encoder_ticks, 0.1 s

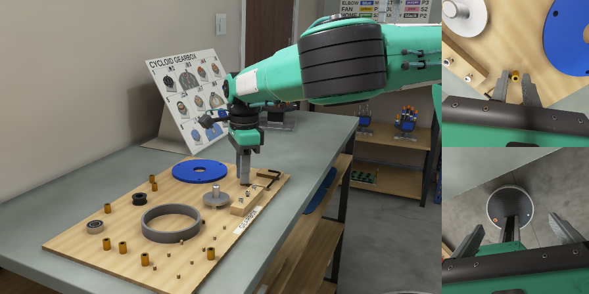R joints 142 42 -100 125 -44 89 -100, 347 -137 377, 0 1 -100, 0 -100 -1, 110. L joints 102 79 -117 117 -95 75 -92, 461 435 32, -1 0 -100, 77 -64 -1, 23. Torso joints 619. Base. Camera -23 1126 403, 59 -74 -33, -78 -62 0
3666,2524,911,3471,1548,3065,907,110,3204,2942,717,3374,968,2906,1005,23,619,0,0,2048

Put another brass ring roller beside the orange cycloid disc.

3666,2524,911,3471,1548,3065,907,110,3204,2942,717,3375,969,2906,1011,0,618,0,0,2048
